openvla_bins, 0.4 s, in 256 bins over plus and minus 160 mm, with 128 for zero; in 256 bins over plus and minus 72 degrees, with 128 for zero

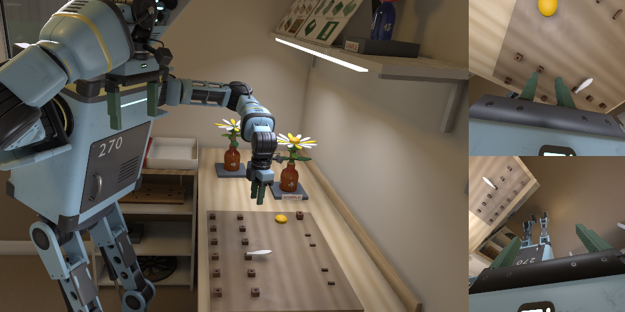R -206 -82 753, -7 93 36, -38 31 -87, 110. L 78 147 1258, -9 92 38, 41 38 -83, 34. Base. Camera 733, 7 -93 -36

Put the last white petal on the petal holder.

128 128 128 128 128 128 255 138 187 65 127 148 136 80 128 128 128
